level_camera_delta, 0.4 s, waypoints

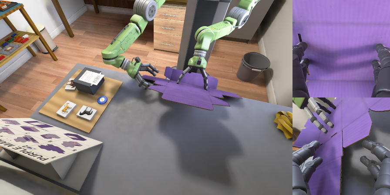R 10 592 556, 86 46 -24, -29 5 -95, 79, tips 19 -48 147, 18 48 146, -18 48 147, -18 -48 147. L 226 627 542, -20 76 -61, -95 -1 31, 126, tips 18 73 147, 18 -73 147, -18 -74 146, -18 74 147. Base. Camera 645, -3 81 59, 100 4 0

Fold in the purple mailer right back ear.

R530480510500500501499t499501499i500501500m500500499r500500499 L500512496500500498499t500500499i500500500m500512504r500493502 B500500500
